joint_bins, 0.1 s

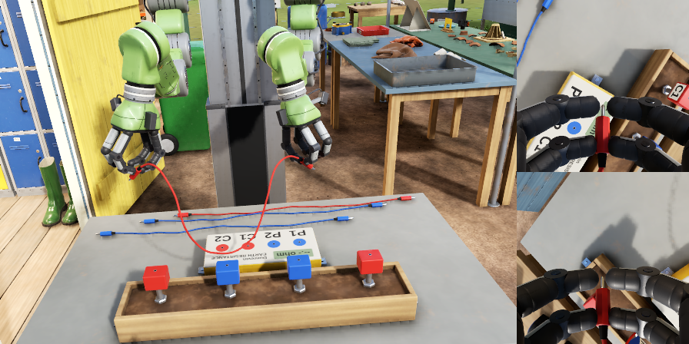R joints -2 25 39 57 45 -149 -81, 634 -237 280, 13 -24 -96, -71 65 -26, 4, tips 18 -10 130, 18 10 130, -18 12 131, -18 -12 131. L joints -14 4 61 52 42 -145 -83, 573 144 246, 14 23 -96, 83 50 24, 5, tips 18 10 130, 18 -10 130, -18 -12 131, -18 12 131. Torso joints 803. Base. Camera 1466 13 651, -90 1 -43, 4 100 -6

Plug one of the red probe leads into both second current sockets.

130 132 122 131 125 143 126 9 128 128 128 128 128 128 128 128 128 128 129 128 124 128 126 129 128 139 136 9 128 128 128 128 128 128 128 128 128 128 128 128 128 128 128 128
